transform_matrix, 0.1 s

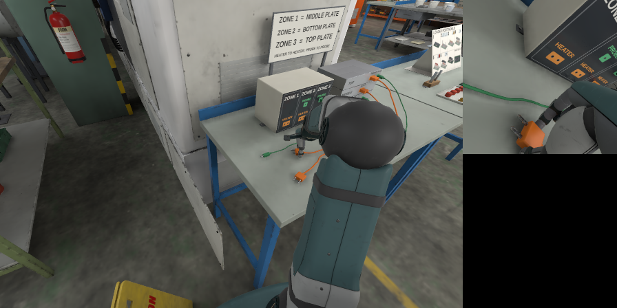R 567 -286 16, -5 -10 -99, 93 -38 -1, 16, tips 15 25 125, 15 68 126, 6 45 65. Base. Head -15 42. Camera 21 151 575, 72 -19 -67, -26 -97 0
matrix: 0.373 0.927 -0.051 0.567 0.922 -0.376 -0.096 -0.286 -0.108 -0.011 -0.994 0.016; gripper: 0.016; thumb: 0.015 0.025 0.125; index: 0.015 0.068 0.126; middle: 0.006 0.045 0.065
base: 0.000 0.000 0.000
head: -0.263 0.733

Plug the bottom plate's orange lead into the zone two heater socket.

matrix: 0.628 0.776 0.051 0.564 0.772 -0.630 0.081 -0.289 0.095 -0.012 -0.995 0.014; gripper: 0.001; thumb: 0.016 0.032 0.123; index: 0.016 0.061 0.124
head: -0.262 0.730
